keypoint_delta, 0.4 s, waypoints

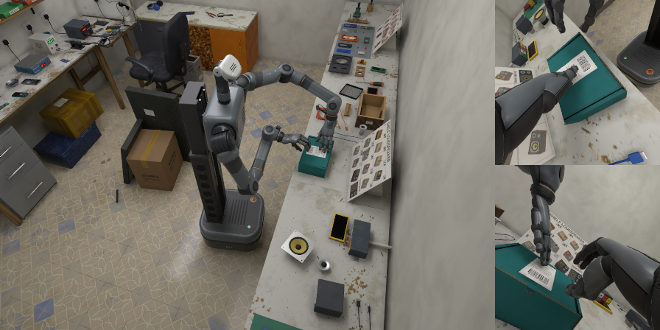R 262 1310 1244, 64 73 -25, 69 -68 -25, 45, tips 17 16 124, 26 78 125, 6 78 124, -15 77 121. L 403 1355 1364, 8 96 25, 26 -26 93, 26, tips 58 -103 74, 33 -140 100, 6 -150 104, -22 -145 97. Base. Camera 2260, -4 76 65, 100 5 0

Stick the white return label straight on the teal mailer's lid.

R501465408478510507480528506t500500500i500500500m500500500 L473501507500497505502497514t500500500i500497497m500508508r500499500 B500500500
